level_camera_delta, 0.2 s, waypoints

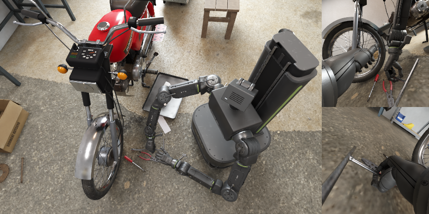R -162 1510 441, 21 98 -7, -34 0 -94, 0, tips 14 36 90, 16 42 92, 6 38 54, -8 36 47, -18 35 43. L -103 1399 375, -51 73 46, 74 64 -21, 0, tips 54 -80 67, 20 -67 88, 4 -71 93, -11 -65 89, -27 -58 76. Base. Camera 1551, -7 88 47, 100 7 0

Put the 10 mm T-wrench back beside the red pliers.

R501519499505501515500t507526476i507475472m500500499r500500500l500500500 L501449499500500500500t501500500i500500500m500500500r500500500l500500500 B500500500
